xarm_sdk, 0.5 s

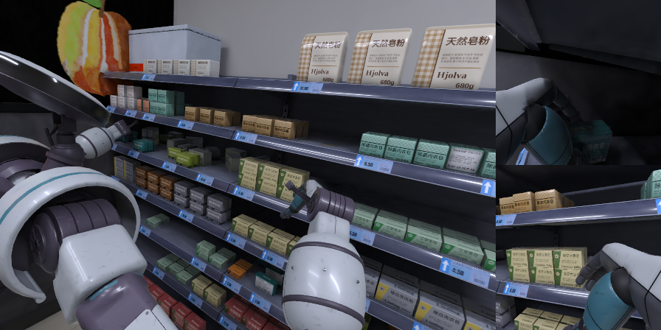R 615 -403 1179, 31 65 -70, 91 0 40, 74, tips 22 11 153, 30 105 155, 6 106 154. L 824 912 1177, 68 39 -63, 12 -89 -43, 34, tips 21 -29 153, 30 -85 154, 5 -81 154. Base. Camera -99 -693 1501, 80 54 -26, 58 -81 10
right.set_servo_cartesian([614.9, -402.7, 1179.3, 149.9, -36.3, 108.9])
right.set_gripper_position(531)
right.move_thumb(21.9, 10.7, 153.2)
right.move_index(29.6, 105.1, 154.5)
right.move_middle(5.6, 105.7, 154.2)
left.set_servo_cartesian([824.1, 911.7, 1176.8, -145.4, -40.5, -16.7])
left.set_gripper_position(241)
left.move_thumb(20.9, -28.8, 152.8)
left.move_index(29.8, -85.3, 153.9)
left.move_middle(5.5, -80.6, 154.1)
base.move(0.0, 0.0, 0.0)

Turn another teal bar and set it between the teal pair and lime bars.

right.set_servo_cartesian([614.5, -402.7, 1179.4, 149.8, -36.3, 108.9])
right.set_gripper_position(533)
right.move_thumb(21.8, 10.8, 153.2)
right.move_index(29.6, 105.0, 154.5)
left.set_servo_cartesian([802.7, 893.1, 1198.9, -134.6, -49.9, -27.5])
left.set_gripper_position(135)
left.move_thumb(23.9, -53.4, 146.9)
left.move_index(29.8, -70.2, 150.9)
left.move_middle(6.5, -70.6, 151.1)
